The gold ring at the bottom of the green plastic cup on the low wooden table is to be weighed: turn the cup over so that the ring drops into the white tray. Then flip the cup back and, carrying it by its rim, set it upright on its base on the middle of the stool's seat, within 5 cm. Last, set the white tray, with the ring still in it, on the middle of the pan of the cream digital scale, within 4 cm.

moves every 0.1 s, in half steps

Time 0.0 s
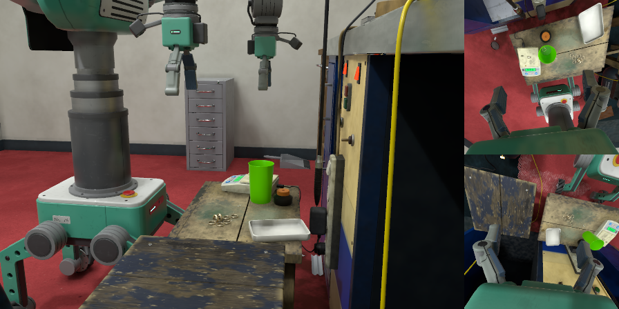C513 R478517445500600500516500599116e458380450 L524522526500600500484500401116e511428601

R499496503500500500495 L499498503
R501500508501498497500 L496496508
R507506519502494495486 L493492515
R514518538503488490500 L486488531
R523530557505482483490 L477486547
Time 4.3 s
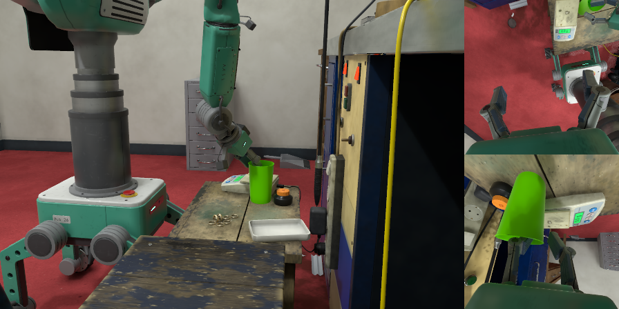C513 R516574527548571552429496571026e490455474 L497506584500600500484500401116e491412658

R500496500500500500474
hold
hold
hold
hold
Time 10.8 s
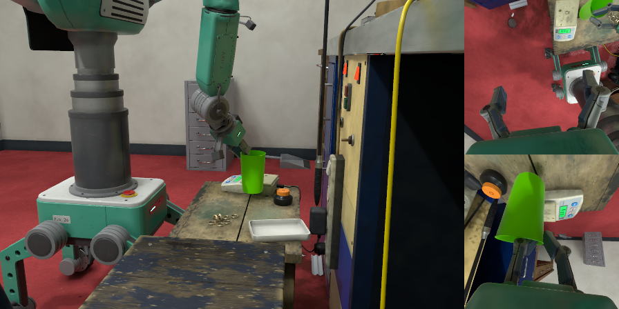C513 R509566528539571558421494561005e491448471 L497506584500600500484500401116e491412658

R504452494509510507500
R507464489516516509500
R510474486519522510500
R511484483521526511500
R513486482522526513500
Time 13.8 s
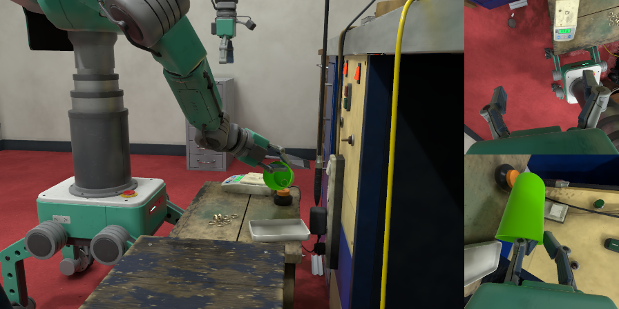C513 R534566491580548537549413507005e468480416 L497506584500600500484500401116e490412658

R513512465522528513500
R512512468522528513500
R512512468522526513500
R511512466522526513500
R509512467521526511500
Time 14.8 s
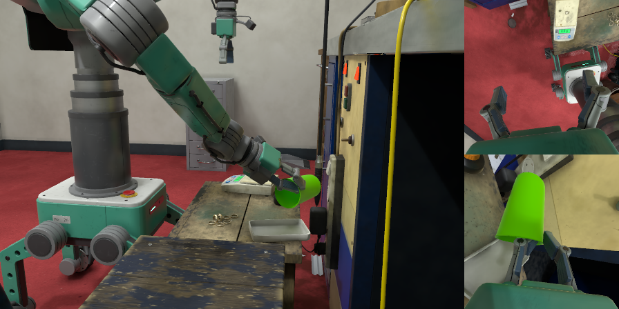C513 R540574473580557518556437446005e460488411 L497506584500600500484500401116e490412658

R508510469522526513500e492508496
R506508470519524512500
R504506475517522511500
R504504482514516508500
R501502487508510504500
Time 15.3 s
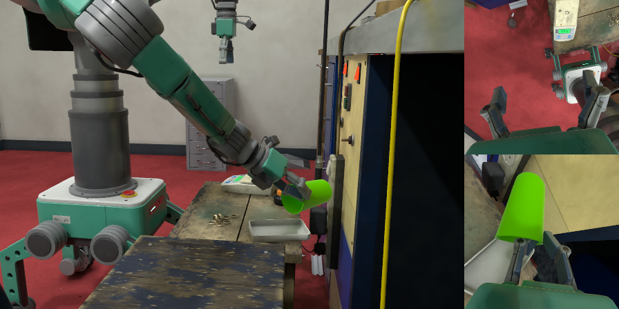C513 R542577467578562512549452427005e458489410 L497506584500600500484500401116e490412658

hold
R499496498502502499500
hold
hold
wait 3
R501496502
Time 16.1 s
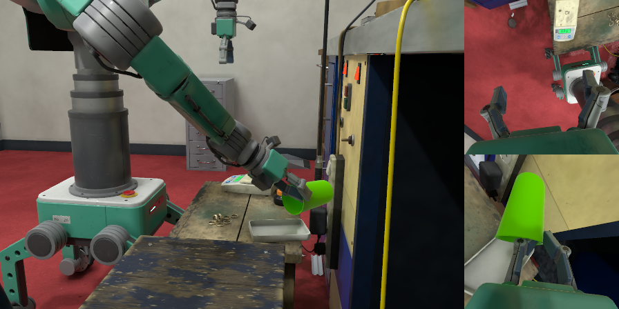C513 R542577466578562511548453426005e458489410 L497506584500600500484500401116e490412658

hold
hold
hold
R496498500503500497500
R493500498507500491500
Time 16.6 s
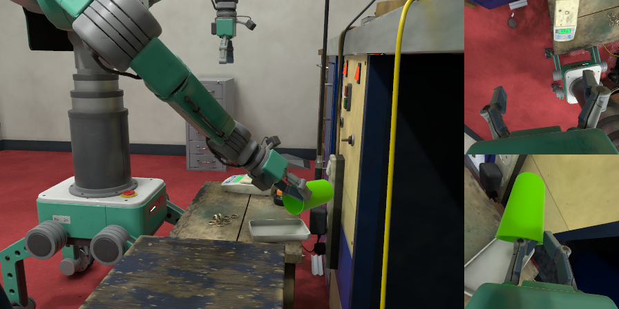C513 R542577466579561512548453425005e457490410 L497506584500600500484500401116e490412658

R488504496512498485500
R483508494516498479500
R483508494515498477500
R485504495514500480500
R490500495512500485500
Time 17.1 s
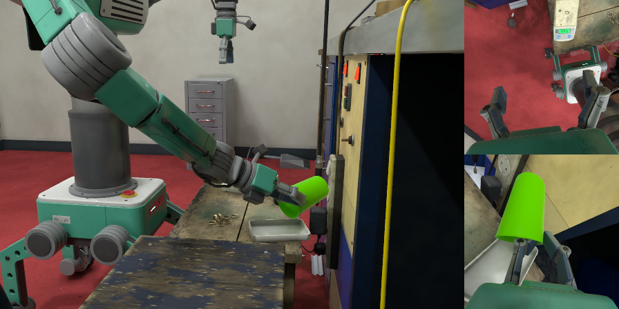C513 R539579465587545520541456420005e446500408 L497506584500600500484500401116e490412658

R492500496508500488500
R494498496507500489500
R493498498507500489500
R494498496508500488500
R494500496508500488500
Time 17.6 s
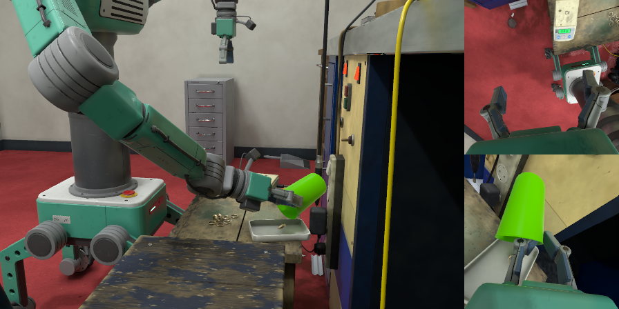C513 R537579464591535522537457417005e440505408 L497506584500600500484500401116e490412658

R495498498507500489500
R493498498507500489500
R494498496508500488500
R492498496510500488500
R492496495512500485500e490518512
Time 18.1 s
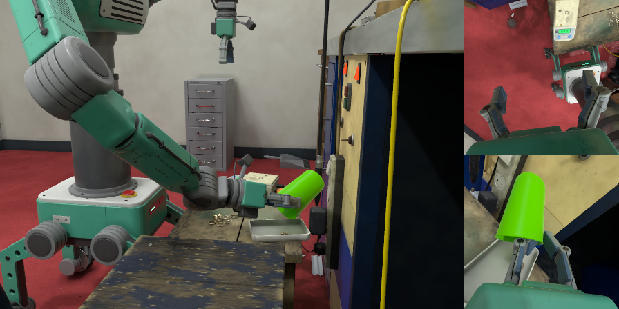C513 R536580463594522525532461414005e438509410 L497506584500600500484500401116e490412658

R492496495513500482500
R489492493514500480500
R489484493514500480500
R486466492516500479500
R486444490519500476500
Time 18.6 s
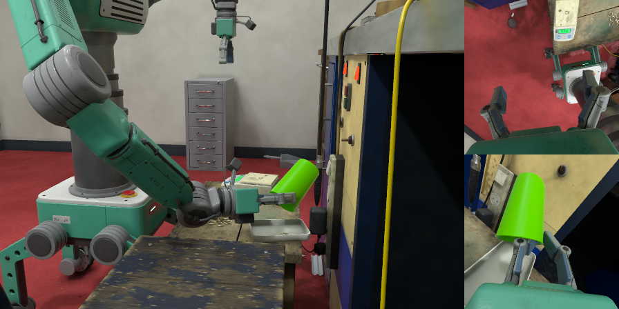C513 R533575461596501527525468409005e436512412 L497506584500600500484500401116e490412658

R482422487519502472500
R482408485520502469500e481490477
R482406487521500471500e482490479
R482414487518500474500e487488481
R488432490513500478500e493490488
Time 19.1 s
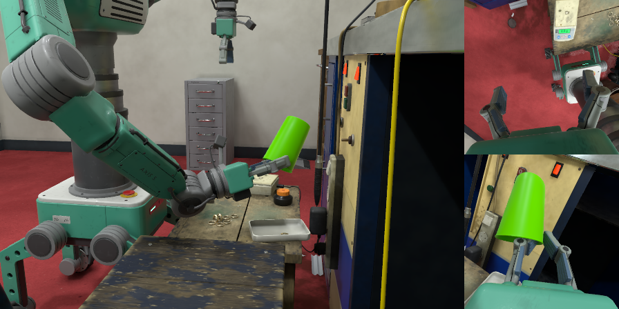C513 R528553457593473523518479404005e432508406 L497506584500600500484500401116e490412658

R492456495510500486500
R495476498
R498490501501500497500
hold
hold
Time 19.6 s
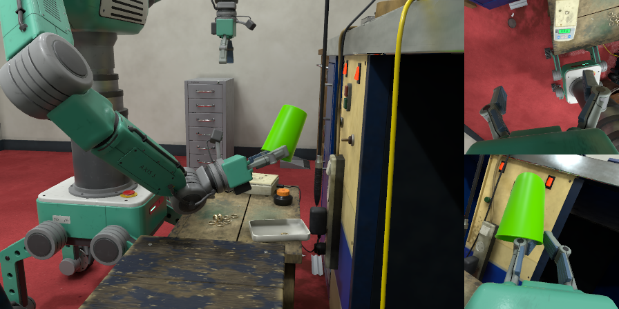C513 R528549457592468523517481403005e431508405 L497506584500600500484500401116e490412658

R498492494498500505500
R494488489495502510500
R490482480492502520500
R488476473489502528500
R486470469487502533500
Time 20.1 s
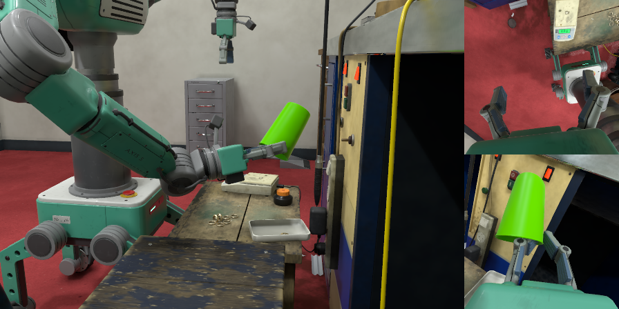C513 R526545452596486523519478404005e427500397 L497506584500600500484500401116e490412658

R484470468485502535500
R484470468485500535500
R482472468487500535500
R484472468487502535500
R484474468485502535500
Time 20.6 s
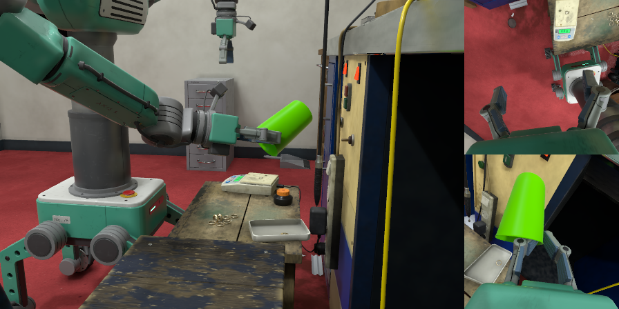C513 R521538443596521520526473407005e418482384 L497506584500600500484500401116e490412658

R484476468485502535500
R484480468487504535500
R484482468487504535500
R483482466485502535500
R481484466486502537500
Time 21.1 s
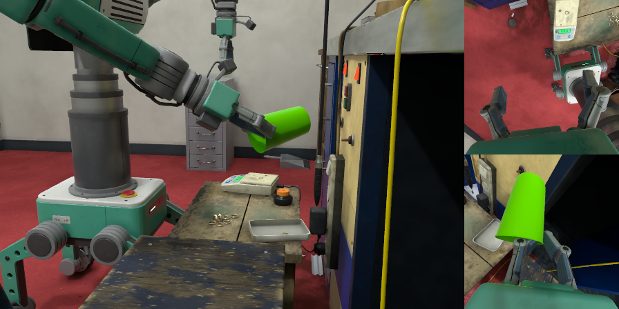C513 R517534434584552514533471410005e415466379 L497506584500600500484500401116e490412658

R482488468486504537500
R482492468486504537500
R481494466486502537500e506472498
R481496466486502537500e511478500
R479500467486504537500
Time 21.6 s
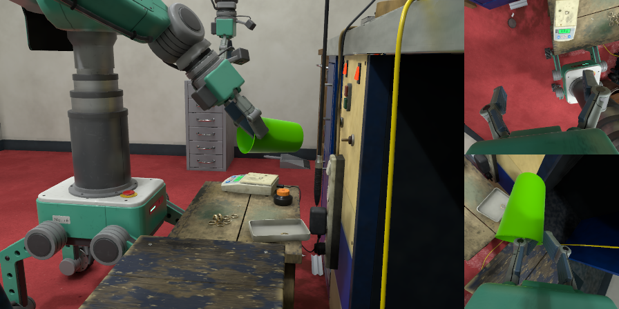C513 R512533425562578503540472413005e416456377 L497506584500600500484500401116e491412658

R479502467485504535500
R479504467485502535500
R479506467486502537500
R481508466486504537500
R479510467486504537500
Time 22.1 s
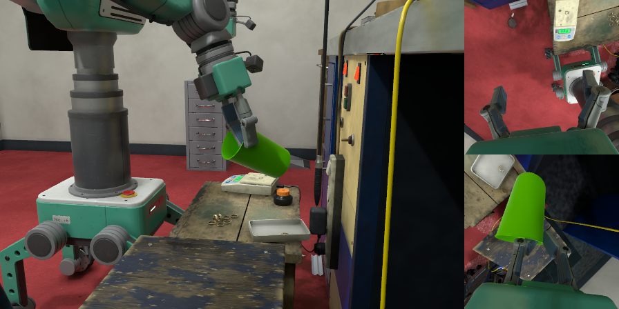C513 R508535416536593492547475415005e422451379 L497506584500600500484500401116e491412658

R479512467485504535500
R479514467485502535500
R479516465485502535500
R479518465485504535500
R479520465485504535500
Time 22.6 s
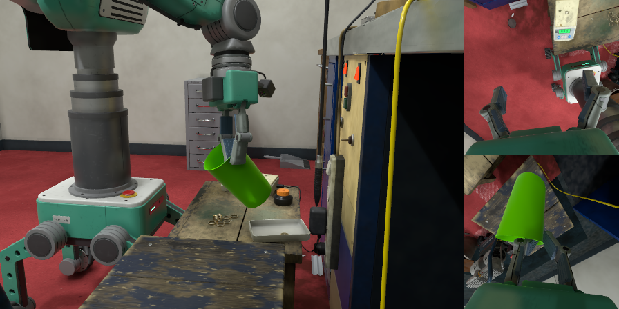C513 R502541406500598478552481417005e433450382 L497506584500600500484500401116e490412658

R477522466485502535500
R477524466485502535500
R477526466485502535500
R479524465485502535500e546528528
R477526466485502535500e545530530
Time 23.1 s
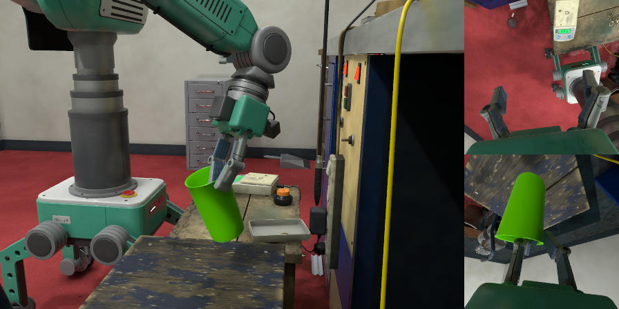C513 R496548396467588466555489418005e445454388 L497506584500600500484500401116e490412658

R477528466487504533500
R479528467486502531500
R479528472488502530500
R484526480491502522500
R490526489494500513500
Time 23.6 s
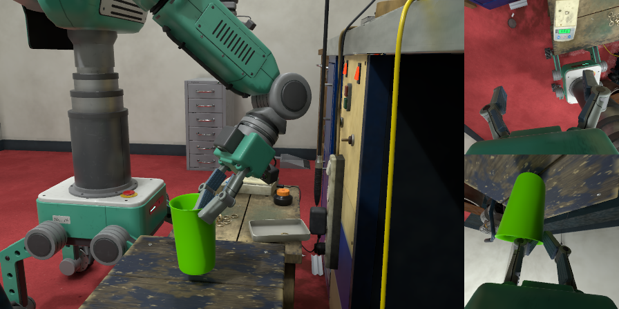C513 R491557388445573459555495417005e456462397 L497506584500600500484500401116e491412658

R496526495
R497524499498500501500
R498516501
R499510503500500500520
hold
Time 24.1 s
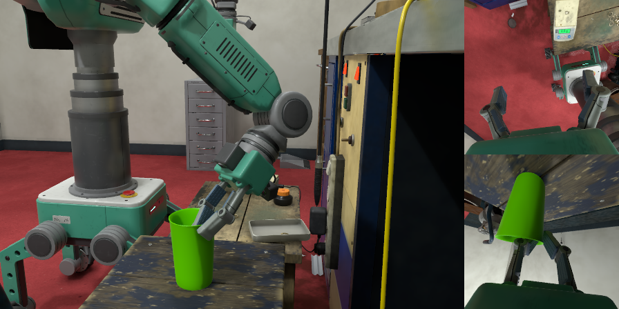C513 R491562388444572458556495417005e458466400 L497506584500600500484500401116e491411658

hold
R498500501
hold
hold
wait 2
R501488502
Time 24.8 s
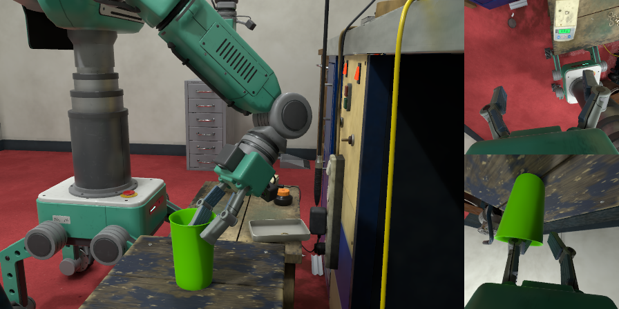C513 R491563388444572459556495417026e458467400 L497506584500600500484500401116e491412658

R501474504
R505454509
R511440513499500498504
R518442525502502493500
R523454538505506490515
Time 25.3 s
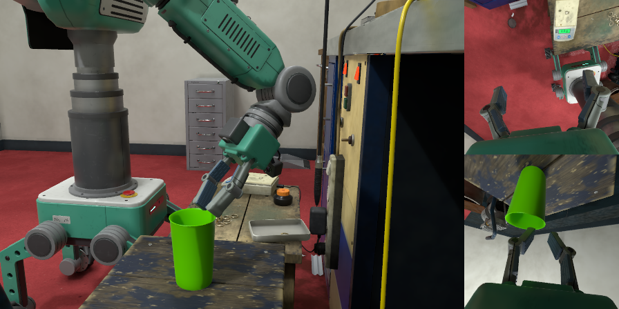C513 R493552391446573459555494417026e457460397 L497506584500600500484500401116e491412658

R530480557507508485500
R536506574511510477524
R537524582511514472500
R538530584512516470512
R540532585513514467500e505522507
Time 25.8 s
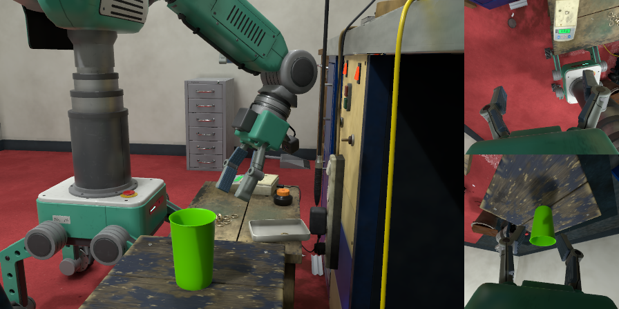C513 R503554410459587471544491411064e459459399 L497506584500600500484500401116e491412658

R539530588513514467513
R538530586512514470500
R540530585512514470512
R538532586513514467500
R538532586513514467512
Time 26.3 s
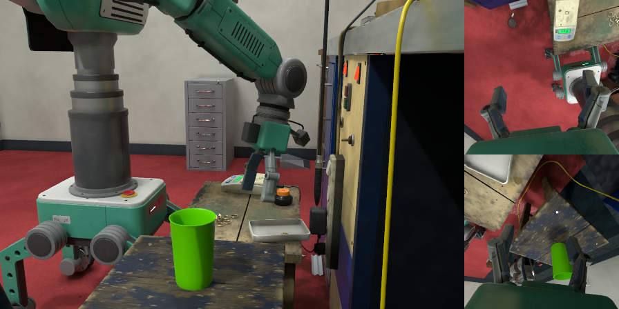C513 R514563433483598486530491405088e462465402 L497506584500600500484500401116e490412658

R540532585513514467500
R539536583512514470507e512536526
R538540580512512470500e510542528
R536546579512512470504e515546535
R533550571510512471500e513548536
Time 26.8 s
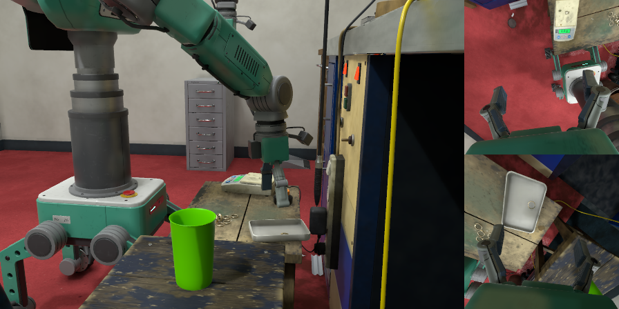C513 R525574455510600498516496401111e466474410 L497506584500600500484500401116e491412658

R530550564510510475500
R521538545508508480500
R513524529504504488500
R507510512502502493500
R501502504
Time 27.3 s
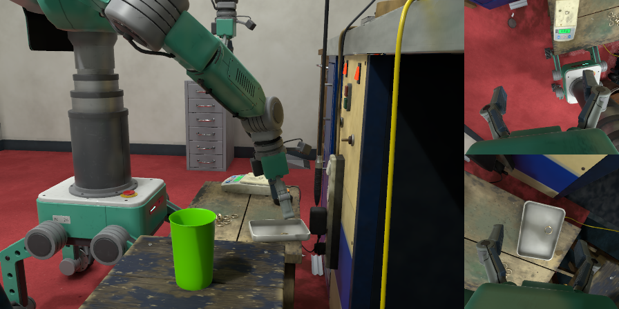C513 R530584466524597502509500400111e468482416 L497506584500600500484500401116e490412658

hold
hold
hold
R496506500
R493518498
R489532498
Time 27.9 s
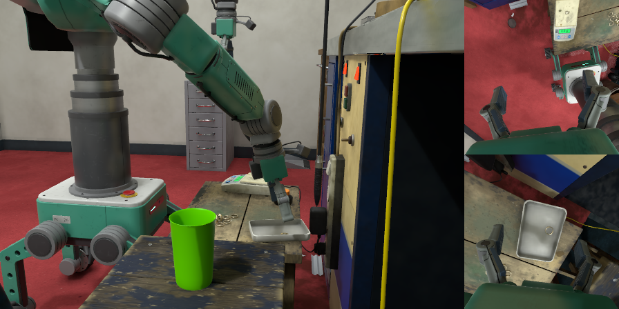C513 R530586466524597502509500400111e467483417 L497506584500600500484500401116e490412658

R488542496500502500500
R490542497
R496534500
R496524501
R498512501
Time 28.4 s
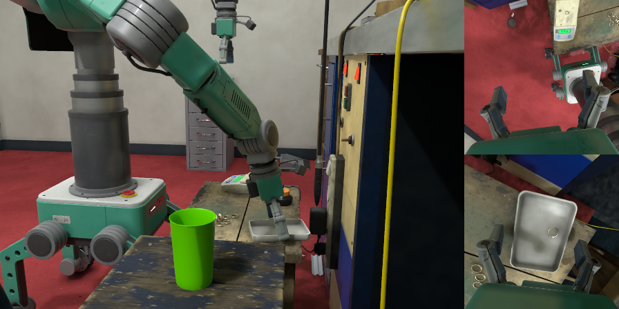C513 R528596466524597502508500400111e467489420 L497506584500600500484500401116e490412658

R497504499
hold
hold
R500496500500500500473
hold
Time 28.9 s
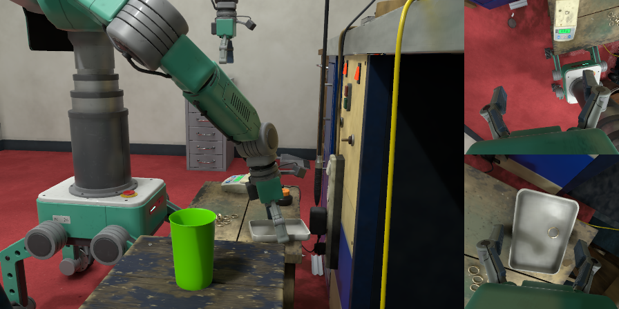C513 R528597466524597502508500400111e467490421 L497506584500600500484500401116e490412658

hold
hold
hold
hold
hold
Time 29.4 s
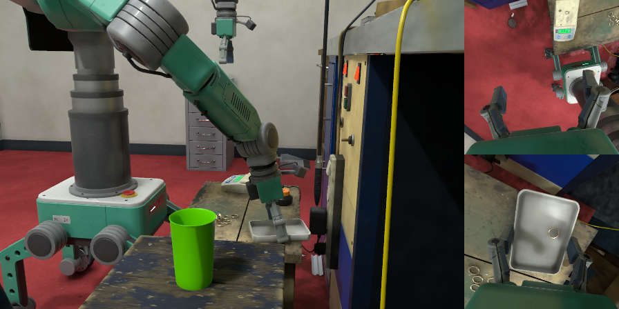C513 R528597466524597502508500400088e467490421 L497506584500600500484500401116e490412658

hold
R498498501500500500495
hold
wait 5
R498488501
R498476501
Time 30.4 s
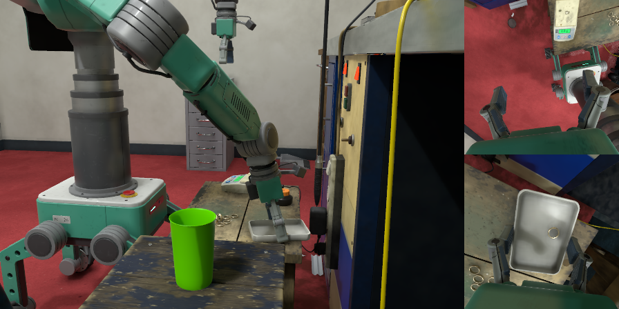C513 R528596466524597502508500400088e467489421 L497506584500600500484500401116e490412658

R500460500
R500446500
R501438508
R498442522e503478490
R495456544
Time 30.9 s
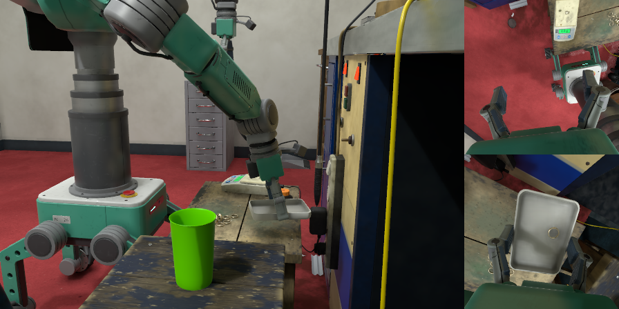C513 R528585467524597502508500400088e467482416 L497506584500600500484500401116e490412658

R495472566
R496484587
R494492600500502500500
R494496605
R493498603
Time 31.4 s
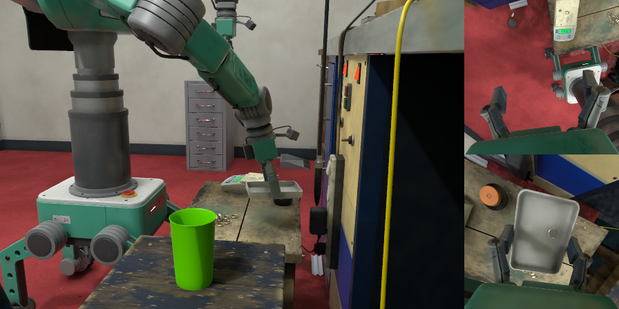C513 R527580491524597502507500400088e474484429 L497506584500600500484500401116e491412658

R493498603e522524575
R493496603501502497500e518526577
R491496603
R494496605500502500500
R493496603500502500500
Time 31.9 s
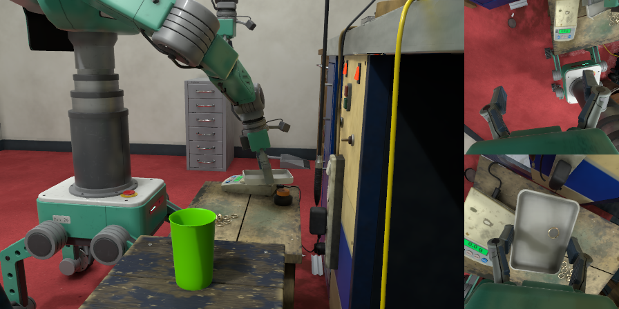C513 R525580519524597501506500400088e479489450 L497506584500600500484500401116e490412658

R493496601
R494496592
R494496581
R496496559
R496496536
